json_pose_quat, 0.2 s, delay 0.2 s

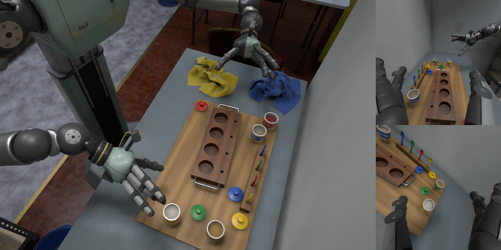R 543 -235 1030, 81 30 -51, 58 -58 57, 126, tips 0 -76 145, 23 103 129, 0 74 147, -23 103 129. L 528 203 1077, 37 -93 -7, -93 -37 -5, 126, tips 0 76 145, 23 -102 129, 0 -74 147, -23 -102 129. Base. Camera 751 -401 1664, -33 46 -83, 81 59 1
{"right": {"position": [0.543, -0.235, 1.030], "rotation": [0.093, 0.745, 0.448, 0.486], "gripper": 0.126, "thumb": [0.000, -0.076, 0.145], "index": [0.023, 0.103, 0.129], "middle": [0.000, 0.074, 0.147], "ring": [-0.023, 0.103, 0.129]}, "left": {"position": [0.528, 0.203, 1.077], "rotation": [0.370, 0.596, -0.425, 0.573], "gripper": 0.126, "thumb": [0.000, 0.076, 0.145], "index": [0.023, -0.102, 0.129], "middle": [0.000, -0.074, 0.147], "ring": [-0.023, -0.102, 0.129]}, "base": [0.000, 0.000, 0.000]}

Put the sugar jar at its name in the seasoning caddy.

{"right": {"position": [0.540, -0.235, 1.013], "rotation": [0.004, 0.823, 0.292, 0.488], "thumb": [0.000, -0.075, 0.145], "index": [0.023, 0.102, 0.129], "ring": [-0.023, 0.102, 0.129]}, "left": {"rotation": [0.369, 0.595, -0.425, 0.573]}}
